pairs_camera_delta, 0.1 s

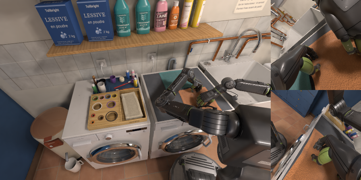R 498 119 923, 4 70 72, -98 15 -9, 23, tips 15 30 123, 21 68 125, 4 69 125, -13 66 122, -28 68 109. L 483 8 1032, 5 70 71, -99 15 -8, 22, tips 16 -31 123, 21 -67 124, 4 -69 124, -13 -66 122, -28 -68 110. Base. Camera 788, -5 -70 -72

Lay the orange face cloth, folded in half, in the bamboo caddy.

R: position x=+0 y=+0 z=+0 rotation rx=+0.0 ry=+0.1 rz=+0.0 grip=-12 thumb thumb_x=+1 thumb_y=+8 thumb_z=-2 index index_x=+0 index_y=-5 index_z=+0 middle middle_x=+0 middle_y=-4 middle_z=+0 ring ring_x=+0 ring_y=-1 ring_z=+0 little little_x=+0 little_y=-1 little_z=+0 | L: position x=-1 y=+1 z=+0 rotation rx=+0.0 ry=-0.1 rz=+0.1 grip=-15 thumb thumb_x=+0 thumb_y=-10 thumb_z=-3 index index_x=-1 index_y=+6 index_z=-1 middle middle_x=+0 middle_y=+4 middle_z=+0 ring ring_x=+0 ring_y=+1 ring_z=+0 little little_x=+0 little_y=+1 little_z=+0 | base forward=+0 left=+0 turn_left=+0.0
